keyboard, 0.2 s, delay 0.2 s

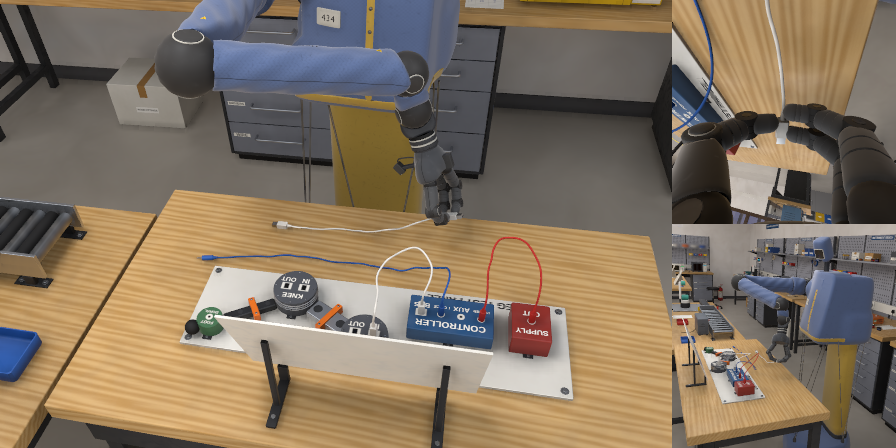R 213 946 1026, 31 90 -31, 41 17 89, 6, tips 0 -18 159, 15 8 159, -15 14 160. Base. Camera 1028, -3 68 73, 100 5 0

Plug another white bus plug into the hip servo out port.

> d4 r28 s3 k3 e10 l12 x6
